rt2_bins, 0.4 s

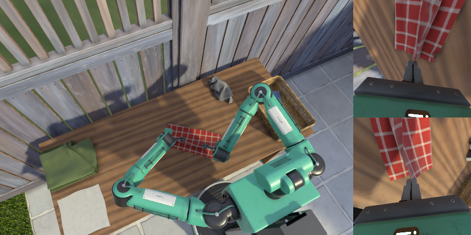R 393 -5 885, 36 -27 -89, 69 -57 45, 2. L 606 241 881, 45 -16 -88, -69 56 -45, 2. Base. Camera 75 438 2326, 39 -19 -90, -43 -90 1

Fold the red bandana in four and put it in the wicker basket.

0 117 136 102 119 116 128 254 116 137 104 118 116 128 254 128 128 128
